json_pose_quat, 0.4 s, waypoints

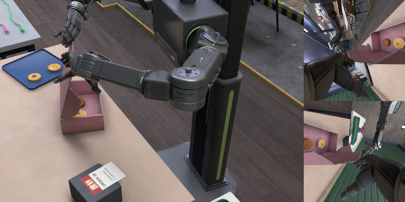R 478 -155 264, 82 18 -54, -18 98 5, 78, tips 13 -6 105, 17 85 105, 3 84 105, -11 85 102, -23 84 88. L 521 57 264, 69 -48 -55, 55 83 -4, 78, tips 13 6 104, 17 -85 105, 3 -84 105, -10 -85 102, -23 -82 89. Base. Camera 658 1143 986, -30 -72 -62, -93 38 0
{"right": {"position": [0.478, -0.155, 0.264], "rotation": [0.473, -0.070, 0.876, 0.065], "gripper": 0.078, "thumb": [0.013, -0.006, 0.105], "index": [0.017, 0.085, 0.105], "middle": [0.003, 0.084, 0.105], "ring": [-0.011, 0.085, 0.102], "little": [-0.023, 0.084, 0.088]}, "left": {"position": [0.521, 0.057, 0.264], "rotation": [0.450, 0.243, 0.846, -0.154], "gripper": 0.078, "thumb": [0.013, 0.006, 0.104], "index": [0.017, -0.085, 0.105], "middle": [0.003, -0.084, 0.105], "ring": [-0.010, -0.085, 0.102], "little": [-0.023, -0.082, 0.089]}, "base": [0.000, 0.000, 0.000]}

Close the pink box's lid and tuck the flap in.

{"right": {"position": [0.437, -0.148, 0.233], "rotation": [0.458, -0.064, 0.882, 0.084], "index": [0.019, 0.085, 0.106], "ring": [-0.010, 0.085, 0.102]}, "left": {"position": [0.480, 0.066, 0.232], "rotation": [0.432, 0.238, 0.853, -0.171], "thumb": [0.013, 0.007, 0.105], "index": [0.019, -0.084, 0.105], "middle": [0.003, -0.085, 0.105], "little": [-0.023, -0.085, 0.087]}}
